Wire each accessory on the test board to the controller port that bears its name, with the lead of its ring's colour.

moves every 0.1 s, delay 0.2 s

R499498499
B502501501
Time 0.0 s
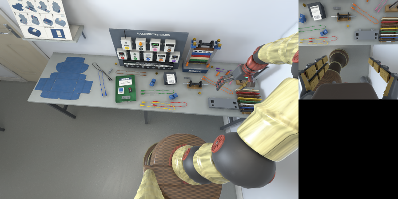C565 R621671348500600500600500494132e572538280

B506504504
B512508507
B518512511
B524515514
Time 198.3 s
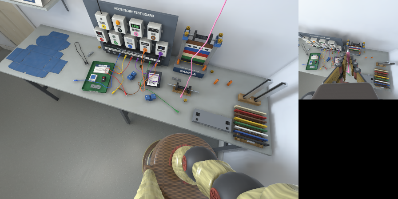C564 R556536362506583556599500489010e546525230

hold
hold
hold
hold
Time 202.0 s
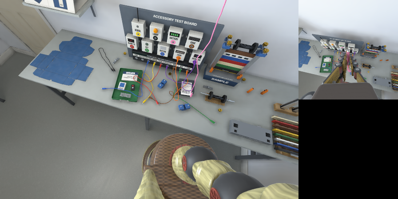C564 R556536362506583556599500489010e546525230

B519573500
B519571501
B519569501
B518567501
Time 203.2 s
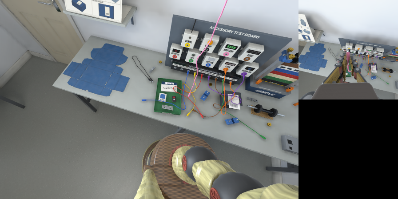C565 R557536362506583556599500489010e547525230

B506520500
B504514500
B502507500
hold
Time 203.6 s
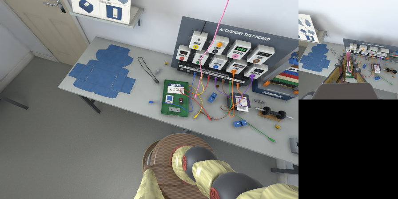C565 R557536362506583556599500489010e547525230

hold
hold
hold
hold
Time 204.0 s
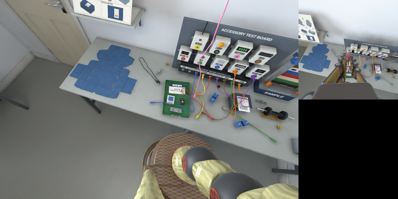C565 R557536362506583556599500489010e547525230

hold
hold
hold
hold
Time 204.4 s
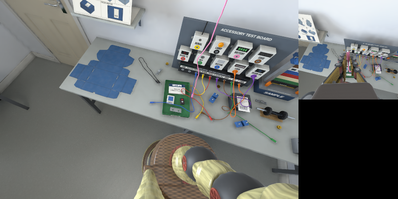C564 R556536362506583556599500489010e546525230

hold
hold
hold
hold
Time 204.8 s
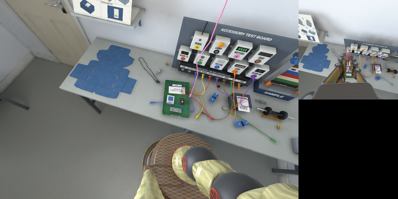C564 R556536362506583556599500489010e546525230

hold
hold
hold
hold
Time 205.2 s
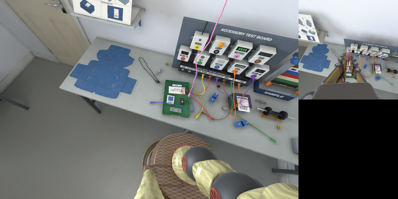C564 R556536362506583556599500489010e546525230

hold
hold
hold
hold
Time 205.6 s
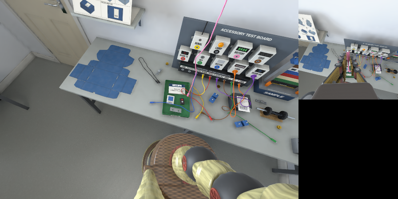C564 R556536362506583556599500489010e546525230

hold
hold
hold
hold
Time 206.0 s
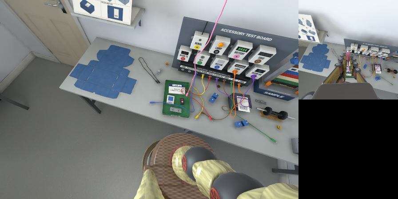C564 R556536362506583556599500489010e546525230

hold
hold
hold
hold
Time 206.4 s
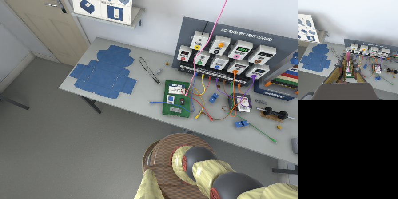C564 R556536362506583556599500489010e546525230

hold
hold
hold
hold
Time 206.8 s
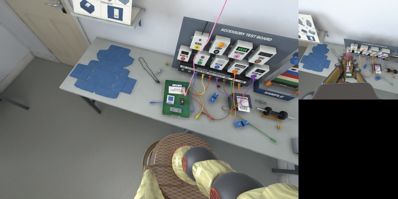C564 R556536362506583556599500489010e546525230

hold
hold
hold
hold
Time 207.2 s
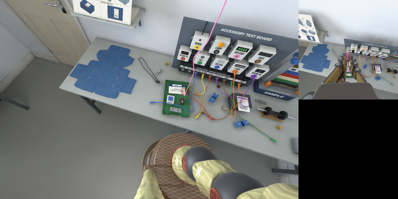C564 R556536362506583556599500489010e546525230

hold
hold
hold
R500498499
